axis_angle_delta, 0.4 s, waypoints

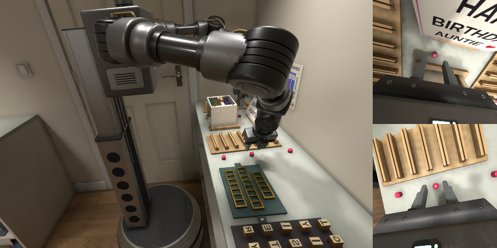R 503 -193 48, 0 46 -89, 100 1 0, 38. L 563 184 72, 0 -1 -100, 1 -100 1, 38. Base. Camera 235 -813 515, 0 88 -47, 100 -5 -8

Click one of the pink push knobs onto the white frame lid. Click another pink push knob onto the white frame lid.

right position: 0.0 0.0 -3.1
left position: 0.0 0.0 -5.1; rotation: -0.19 -0.91 0.38 0.2
